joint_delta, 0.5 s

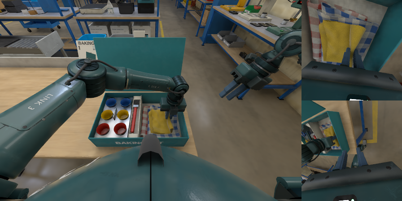R joints 98 74 -95 106 -68 81 -149, 414 -299 229, -2 38 -93, -1 -93 -38, 29. L joints 84 -8 -109 69 -89 75 -101, 429 -94 56, -1 6 -100, 1 -100 -6, 11. Torso joints 424. Base. Head 0 49. Camera 107 0 549, 66 0 -75, 0 -100 0

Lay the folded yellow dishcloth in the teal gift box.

L484527501524483453501495 B500500500 E501500
